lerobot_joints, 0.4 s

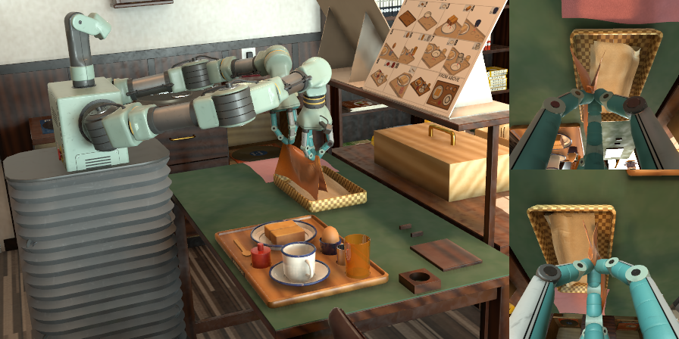R joints 105 45 -98 73 -108 107 25, 586 -317 154, 5 17 -98, -85 53 5, 0, tips 0 -9 145, 7 5 145, -4 2 144. L joints 98 -11 -83 41 -120 110 45, 595 -125 154, 4 -17 -98, 88 46 -5, 0, tips 0 8 147, 6 -5 147, -5 -2 147. Torso joints 244. Base. Camera -201 -2000 702, 32 90 -30, 93 -36 -6
{"right_j1.pos": 105.3, "right_j2.pos": 45.3, "right_j3.pos": -98.2, "right_j4.pos": 72.8, "right_j5.pos": -107.6, "right_j6.pos": 107.4, "right_j7.pos": 25.4, "right_grip.pos": 0, "right_thumb_x.pos": 0.0, "right_thumb_y.pos": -8.9, "right_thumb_z.pos": 145.2, "right_index_x.pos": 6.9, "right_index_y.pos": 4.9, "right_index_z.pos": 144.9, "right_middle_x.pos": -4.2, "right_middle_y.pos": 2.4, "right_middle_z.pos": 144.3, "left_j1.pos": 98.1, "left_j2.pos": -11.2, "left_j3.pos": -82.6, "left_j4.pos": 40.6, "left_j5.pos": -120.4, "left_j6.pos": 109.9, "left_j7.pos": 45.1, "left_grip.pos": 0, "left_thumb_x.pos": 0.0, "left_thumb_y.pos": 8.2, "left_thumb_z.pos": 147.5, "left_index_x.pos": 6.1, "left_index_y.pos": -5.4, "left_index_z.pos": 146.8, "left_middle_x.pos": -4.7, "left_middle_y.pos": -1.9, "left_middle_z.pos": 147.1, "t1.pos": 243.9, "forward.pos": 0.0, "left.pos": 0.0, "turn_left.pos": 0.0}

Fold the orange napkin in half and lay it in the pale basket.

{"right_j1.pos": 103.7, "right_j2.pos": 48.5, "right_j3.pos": -97.3, "right_j4.pos": 79.4, "right_j5.pos": -108.0, "right_j6.pos": 105.4, "right_j7.pos": 29.6, "right_grip.pos": 0, "right_thumb_x.pos": 0.0, "right_thumb_y.pos": -5.2, "right_thumb_z.pos": 143.4, "right_index_x.pos": 2.2, "right_index_y.pos": 1.6, "right_index_z.pos": 142.0, "right_middle_x.pos": -1.7, "right_middle_y.pos": 0.7, "right_middle_z.pos": 142.8, "left_j1.pos": 95.7, "left_j2.pos": -7.3, "left_j3.pos": -82.0, "left_j4.pos": 51.5, "left_j5.pos": -121.4, "left_j6.pos": 108.7, "left_j7.pos": 52.6, "left_grip.pos": 0, "left_thumb_x.pos": 0.0, "left_thumb_y.pos": 0.0, "left_thumb_z.pos": 143.4, "left_index_x.pos": -2.2, "left_index_y.pos": 1.1, "left_index_z.pos": 141.6, "left_middle_x.pos": 4.4, "left_middle_y.pos": 2.8, "left_middle_z.pos": 141.8, "t1.pos": 243.9, "forward.pos": -0.1, "left.pos": 0.1, "turn_left.pos": 0.0}
